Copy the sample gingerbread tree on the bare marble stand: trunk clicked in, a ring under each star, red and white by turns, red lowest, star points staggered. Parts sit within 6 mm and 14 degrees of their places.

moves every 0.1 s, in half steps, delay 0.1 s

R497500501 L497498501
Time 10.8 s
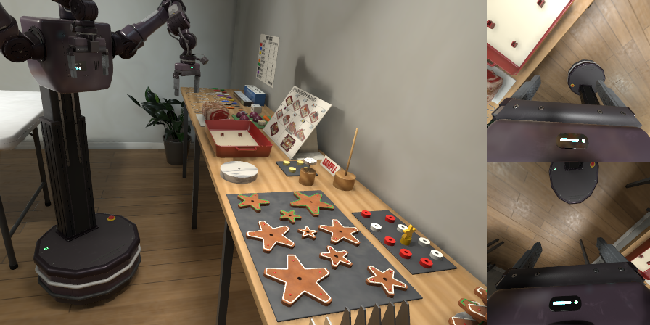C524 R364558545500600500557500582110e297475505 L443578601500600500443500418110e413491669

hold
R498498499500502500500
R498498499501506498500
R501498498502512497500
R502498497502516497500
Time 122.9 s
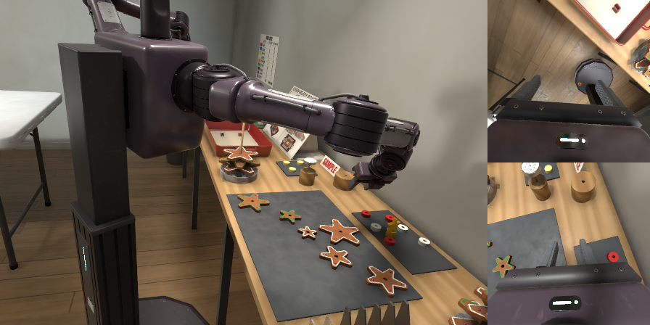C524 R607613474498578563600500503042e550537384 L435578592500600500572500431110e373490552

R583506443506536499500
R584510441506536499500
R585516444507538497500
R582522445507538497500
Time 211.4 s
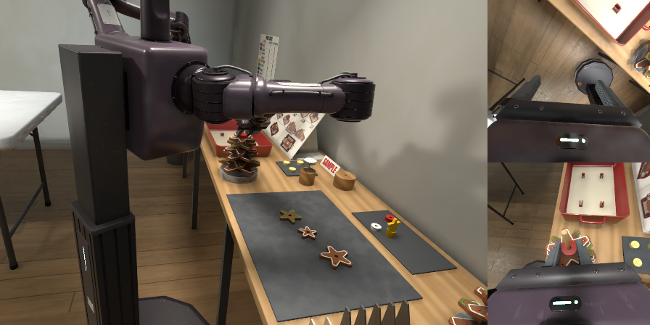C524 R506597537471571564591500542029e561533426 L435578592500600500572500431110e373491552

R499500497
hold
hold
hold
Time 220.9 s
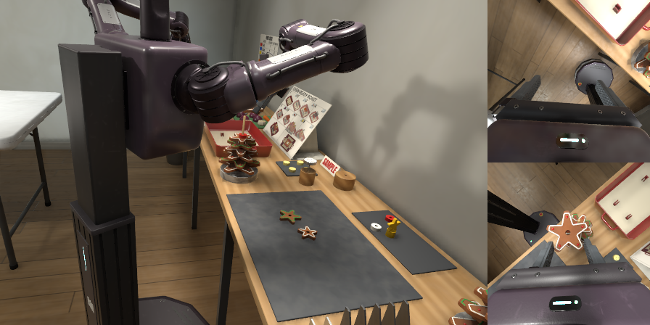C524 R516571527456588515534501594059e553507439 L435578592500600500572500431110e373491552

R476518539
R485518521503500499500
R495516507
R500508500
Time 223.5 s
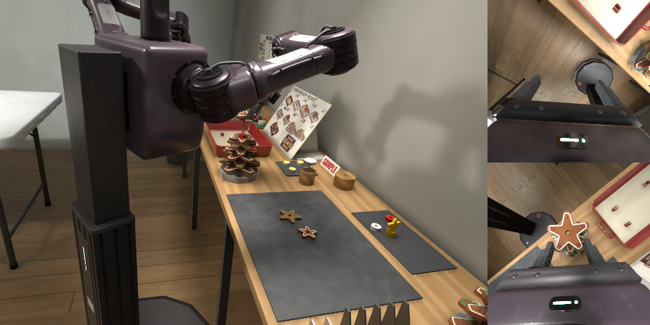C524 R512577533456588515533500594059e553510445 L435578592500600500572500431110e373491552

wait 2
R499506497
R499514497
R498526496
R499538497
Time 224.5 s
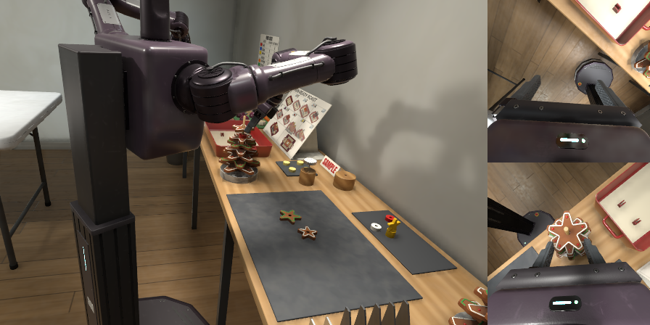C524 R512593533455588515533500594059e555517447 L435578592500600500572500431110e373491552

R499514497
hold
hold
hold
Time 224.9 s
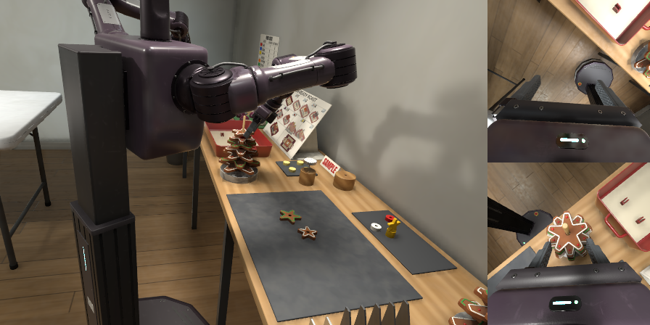C524 R512595533456588515533500594072e555518448 L435578592500600500572500431110e373491552

R501498496
hold
hold
hold
R506478495
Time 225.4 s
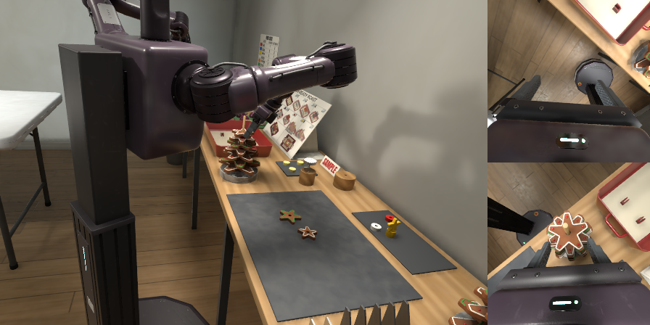C524 R512595533456588515533500594072e555518447 L435578592500600500572500431110e373491552

R518460491500500500470
R549458478501502498500
R575468464501506498500
R588494449498512496500
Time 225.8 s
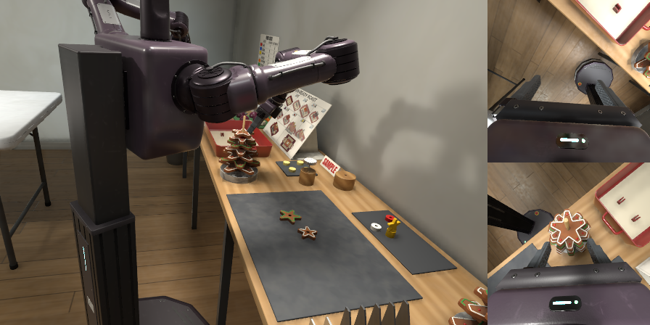C524 R520587530457589516534500594072e556514440 L435578592500600500572500431110e373491552

R588522439496518495500
R585536437497520493500
R585538437496520492500
R585536437496520492500
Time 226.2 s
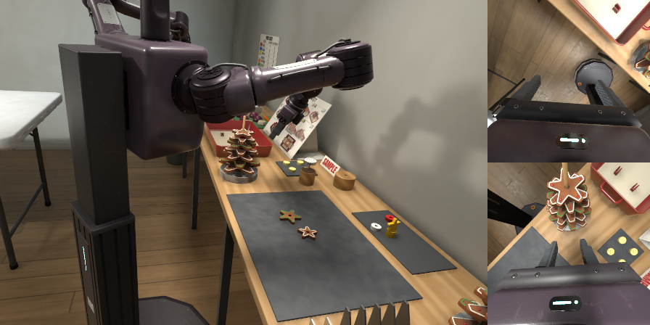C524 R539592517462590520546500589042e559517426 L435578592500600500572500431110e373491552

R585536437496520492500e502508451
R585538437496520492500
R585536437496522492500
R585536437496522492500
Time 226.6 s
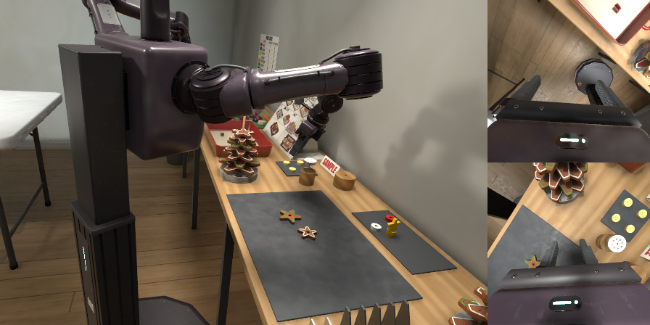C524 R557601503471593522560500580042e559520415 L435578592500600500572500431110e373491552

R584536438495520494500
R583538436493520493500
R583536436493520493500
R583536436495520494500
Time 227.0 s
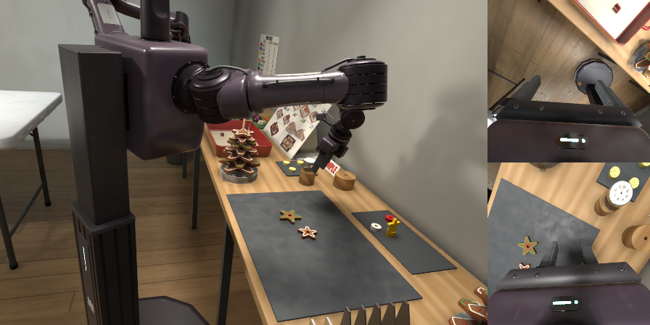C524 R576609489479595522572500570042e558524408 L435578592500600500572500431110e373491552

R584536438495522494500e500508493
R585536437493522493500
R585534437492520494500
R583536436493520495500
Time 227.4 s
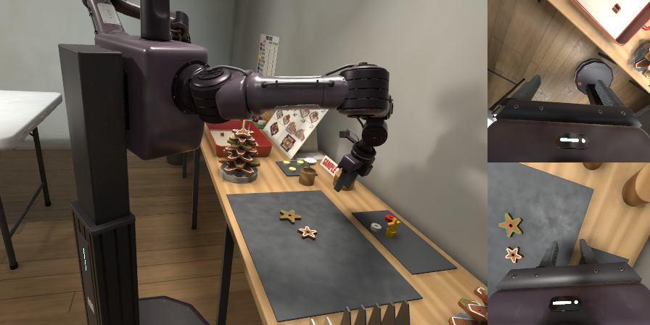C524 R595617475486597520582500557042e558526406 L435578592500600500572500431110e373491552

R581536439495520494500
R574540442493520495500e508526520
R563542451493516495500e508532530
R539544468495510497500e507528529
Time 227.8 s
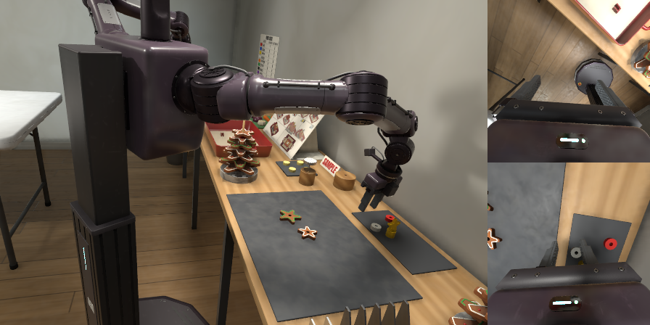C524 R612626462491598517590501545042e560531410 L435578592500600500572500431110e373491552

R516540487
R503524495
hold
hold
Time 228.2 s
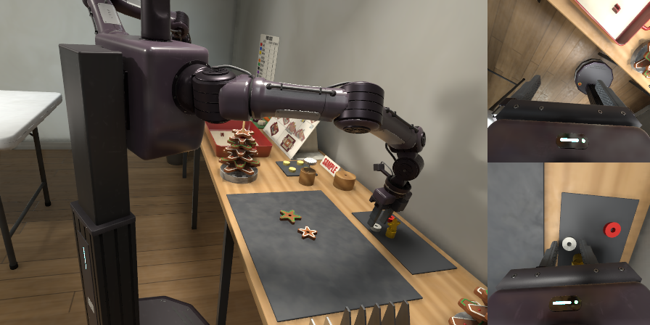C524 R616633458492598516591500542042e561534412 L435578592500600500572500431110e373491552

hold
hold
hold
R496498502
R495498504
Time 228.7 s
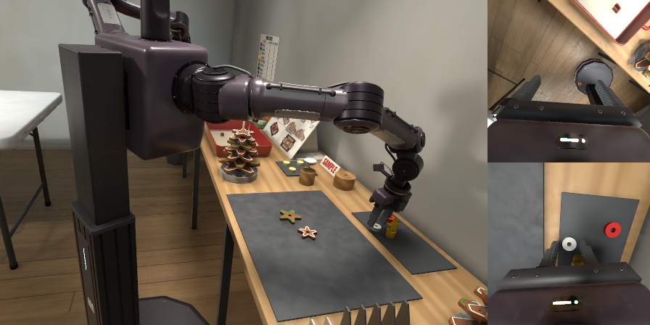C524 R616633459493598516591500542042e560534412 L435578592500600500572500431110e373491552

hold
hold
hold
R499506497
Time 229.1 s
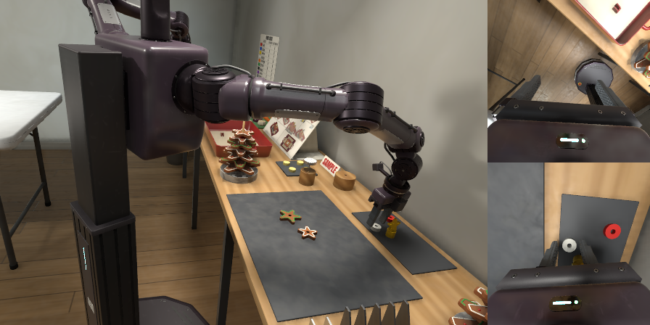C524 R615633459493598516591500542042e561534412 L435578592500600500572500431110e373491552

R499512497500502500500
R498516499
R498514499
R498508499
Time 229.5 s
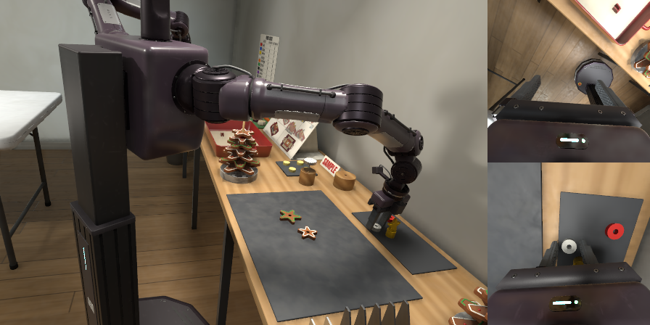C524 R616636459492598516591500541042e561536413 L435578592500600500572500431110e373491552

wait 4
R498498499500500500482
hold
hold
hold
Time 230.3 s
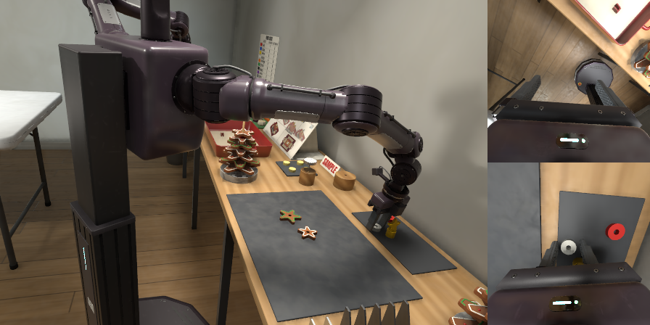C524 R616637459493598516591500541042e561536413 L435578592500600500572500431110e373491552

hold
hold
R497494498
R497476498
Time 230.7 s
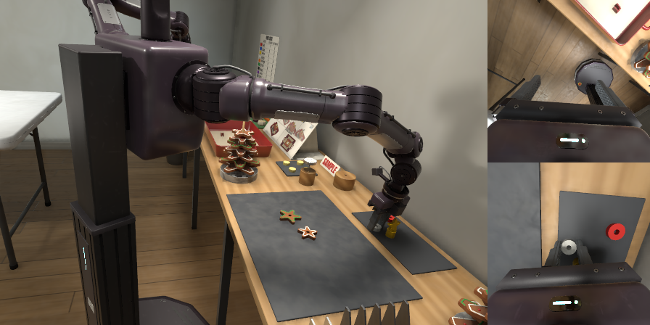C524 R616637459492598516591500541029e561536413 L435578592500600500572500431110e373491552

R493454503
R475438515
R454432529
R432438543
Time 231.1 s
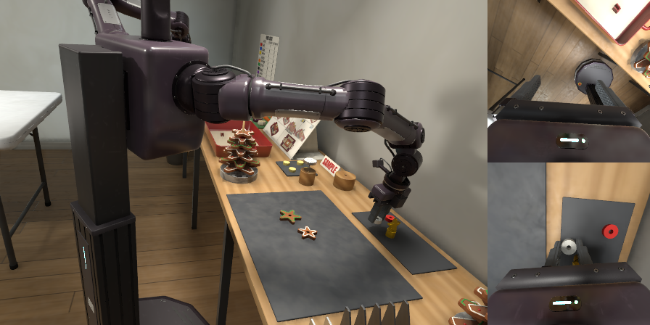C524 R612627461493598516591500541029e559531408 L435578592500600500572500431110e373491552

R419448554
R415452556
R415454556
R414454555e498480506
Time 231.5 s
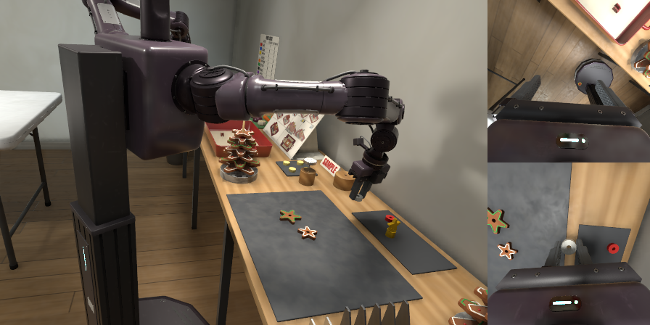C524 R596615473493599516591500541029e558527404 L435578592500600500572500431110e373491552

R414454555e500478514
R414454555e501478523
R414454558
R415454556
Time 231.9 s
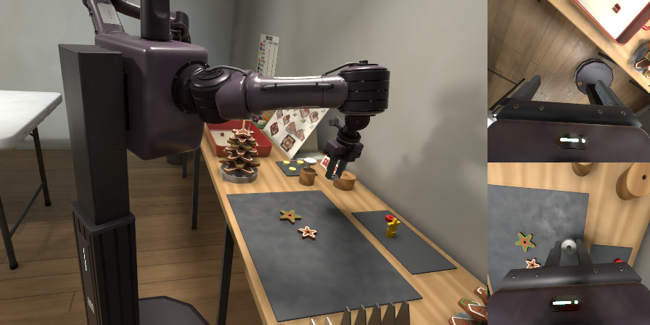C524 R577605486493599516591500541029e558522407 L435578592500600500572500431110e373491552

R414456555
R414456555e497462547
R417454554e494456552
R417454554e492462558
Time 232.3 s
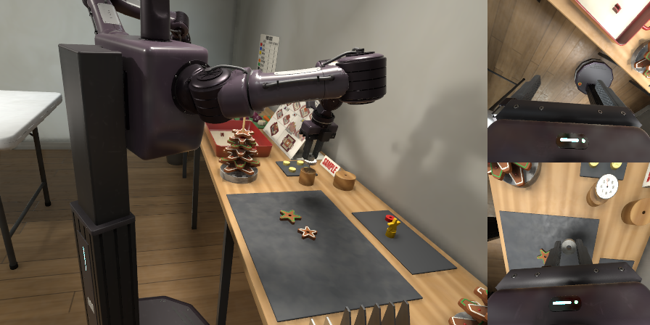C524 R559596499493599516591500541029e558515416 L435578592500600500572500431110e373491552

R414454555e486456559
R414454555e481454562
R417454554e480462564
R417454554
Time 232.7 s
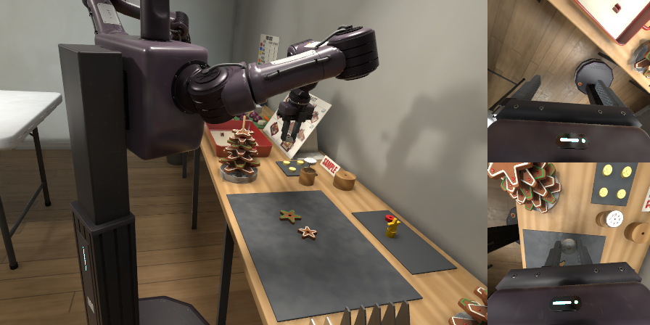C524 R541586512493599516591500541029e554506430 L435578592500600500572500431110e373491552

R417454554
R417454554e464462567
R418458553e453454562
R427470547e459468557
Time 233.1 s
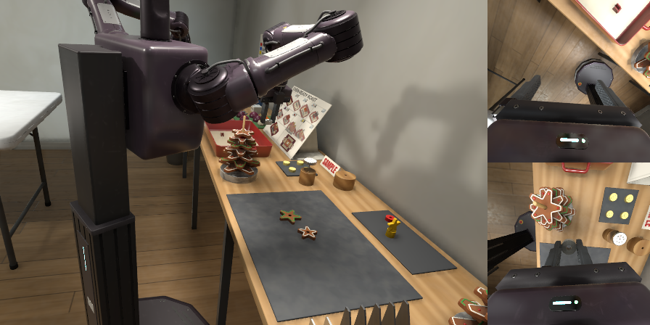C524 R523576526493599515591500541029e547498444 L435578592500600500572500431110e373491552

R441484537
R464504521
R484518509
R496514499
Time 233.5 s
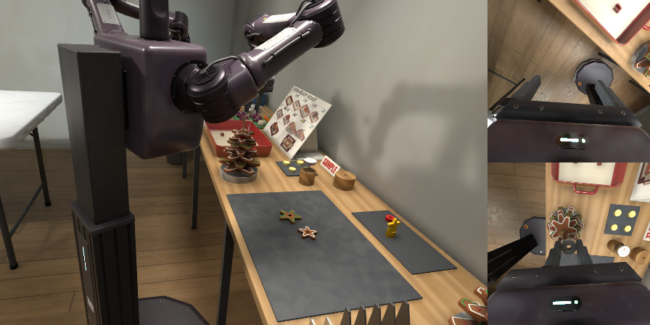C524 R511574533493599515591500541029e543497452 L435578592500600500572500431110e373491552

hold
hold
hold
hold
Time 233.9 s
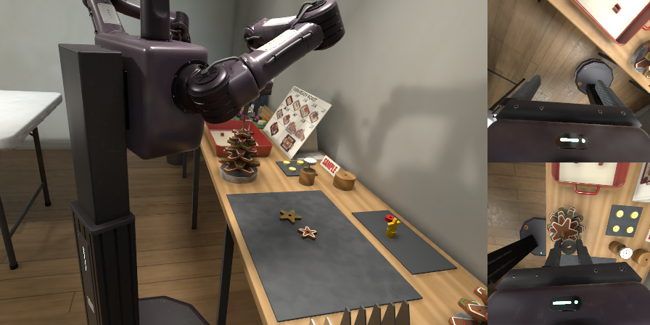C524 R511576533493598516591500541029e543497452 L435578592500600500572500431110e373491552

hold
R503500495
hold
hold
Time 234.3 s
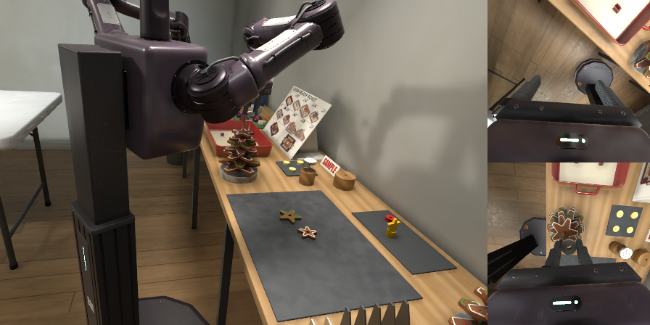C524 R512576533493598516591500541029e543497452 L435578592500600500572500431110e373491552

hold
hold
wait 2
R486500503
R472502510
